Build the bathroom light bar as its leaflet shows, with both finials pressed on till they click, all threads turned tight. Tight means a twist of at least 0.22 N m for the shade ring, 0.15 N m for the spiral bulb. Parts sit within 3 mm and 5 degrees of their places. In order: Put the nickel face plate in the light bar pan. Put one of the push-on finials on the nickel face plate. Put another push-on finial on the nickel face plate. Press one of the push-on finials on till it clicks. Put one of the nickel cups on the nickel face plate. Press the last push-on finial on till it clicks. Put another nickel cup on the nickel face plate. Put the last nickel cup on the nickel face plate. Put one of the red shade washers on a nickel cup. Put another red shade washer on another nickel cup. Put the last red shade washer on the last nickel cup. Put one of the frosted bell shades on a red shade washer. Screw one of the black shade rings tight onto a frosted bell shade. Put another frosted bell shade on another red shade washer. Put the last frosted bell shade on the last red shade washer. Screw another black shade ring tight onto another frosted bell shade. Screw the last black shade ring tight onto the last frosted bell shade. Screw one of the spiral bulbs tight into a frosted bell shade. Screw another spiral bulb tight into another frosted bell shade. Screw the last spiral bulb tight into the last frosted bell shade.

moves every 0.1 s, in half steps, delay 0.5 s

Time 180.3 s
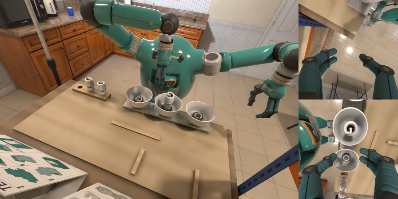C541 R515589391500600499496499400056t500463646i512536647m488536646e447531410 L626598363500600500489500599055t500536646i512464647m488464646e667554423

R382512538501418502500e429548610
R385512534501420502500e444544615
R386512533500420500500e459538624
R391512532500422500500
R393512533501424502500
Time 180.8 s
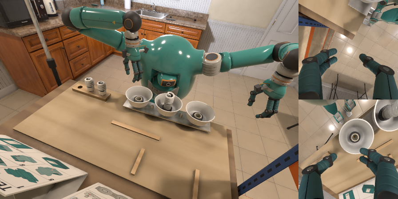C541 R482593401501600499567499426056t500463646i512536646m488536646e417544429 L626598363500600500489500599055t500536646i512464647m488464646e667555423

R392510531499426503500
R397516531498428501500
R399528530498428501500
R416536524498438501500
R444536516499460503500
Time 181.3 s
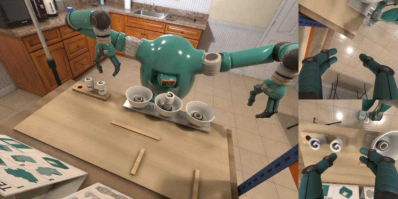C541 R451596411501600500600499490056t500463646i512536646m488536646e403555462 L626598363500600500489500599055t500536646i512464647m488464646e667555423

R471528506499478503500
R489514502
hold
R500500500500500500500
hold
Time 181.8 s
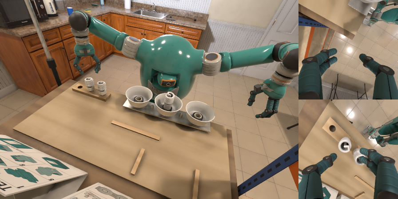C541 R425603419501600500587499549056t500463646i512536646m488536646e406559489 L626598363500600500489500599055t500536646i512464647m488464646e667555423

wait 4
R500502500
hold
hold
hold
R502516499
R502534496
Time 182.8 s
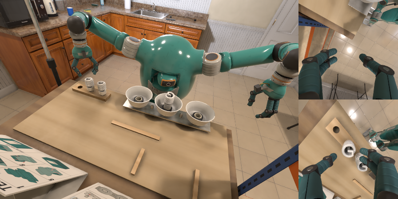C541 R423606420500600500584500554056t500463646i512536646m488536646e407560492 L626598363501600500489500599055t500536646i512464647m488464646e667555422

R501552497
R502564499
R500568500
R500564500t500504499i500496500m500496500
R500552500t500512499i500488500m500488500
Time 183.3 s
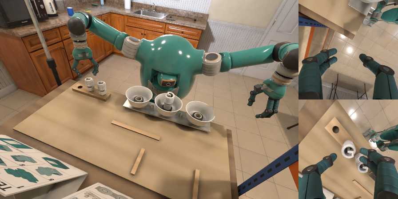C541 R423609420500600500584500554056t500463646i512536646m488536646e407560492 L626598363501600500489500599055t500536646i512464647m488464646e667555422

R500536500t500512500
R500518500t500503500i500498500m500498500
Rt500508498i500494499m500494499
Rt500516495i500488497m500489497
Rt500520493i500484496m500484496
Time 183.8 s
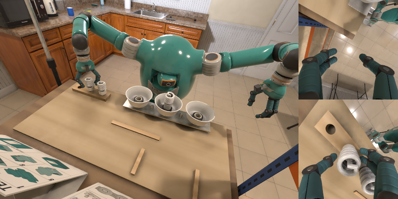C541 R423625419500600500584500555052t500465645i512534646m488534646e407559492 L626598363501600500489500599055t500536646i512464647m488464646e667555422

hold
Rt500519494i500484496m500484496
hold
R500496500
R500478500t500519493e499508503
